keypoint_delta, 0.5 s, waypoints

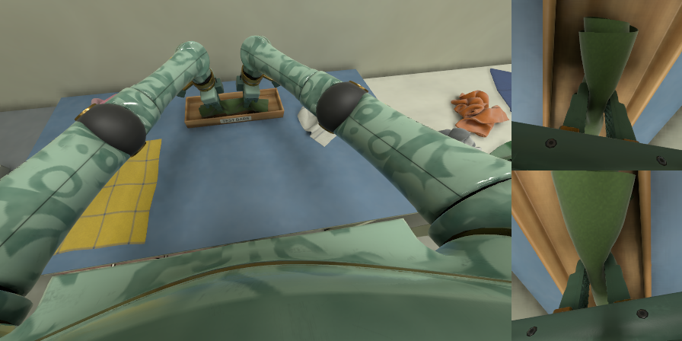R -39 457 546, -20 95 23, 13 26 -96, 18. L -141 461 530, 14 95 27, -16 -24 96, 20. Base. Camera 1366, 0 88 47, 100 0 0

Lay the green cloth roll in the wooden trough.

R500501504502504485501499497 L499500503502506484500501495 B500500500
